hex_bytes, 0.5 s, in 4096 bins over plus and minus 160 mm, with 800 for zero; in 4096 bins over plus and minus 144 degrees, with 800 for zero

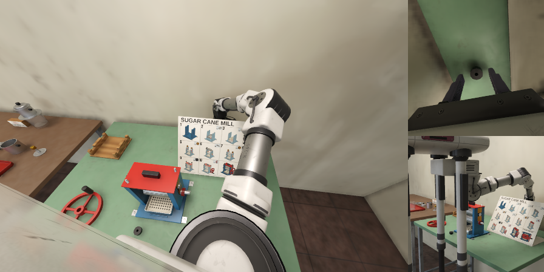R 90 635 603, 0 100 -1, -13 -1 -99, 56. Base. Camera 670, 0 73 68, 100 0 0

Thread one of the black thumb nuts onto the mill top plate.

80B8068A38008008007E8800800800
